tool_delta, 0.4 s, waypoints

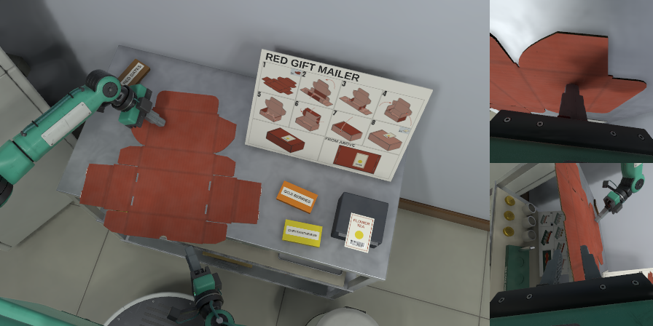R -134 1240 202, -39 30 87, 4 -94 34, 30. L -236 1245 584, 57 82 -10, 21 -2 98, 0. Base. Camera 1263, 1 94 35, 100 -1 0

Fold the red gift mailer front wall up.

R501488530470501483500 L503500504500501500500 B500500500
